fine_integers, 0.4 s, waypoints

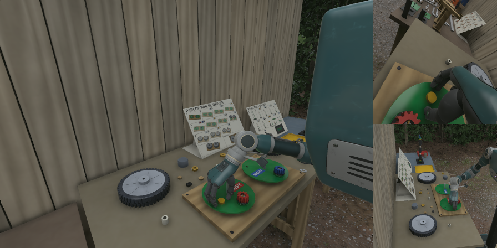R 383 -28 50, 1 0 -100, 24 97 1, 43, tips 15 18 124, 24 75 125, 7 76 125, -10 40 66, -22 39 60. Base. Camera 23 363 501, 77 -56 -31, -60 -80 -5
38255,-2751,5044,3864,31118,86,4266,1536,1788,12401,2418,7546,12547,670,7562,12511,-980,4029,6596,-2156,3910,5974,0,0,0

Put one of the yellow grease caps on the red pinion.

38222,-2819,4846,3866,31128,38,3388,1534,2192,12400,2324,6939,12553,670,7062,12511,-982,4028,6603,-2139,3913,5984,51,-34,-1
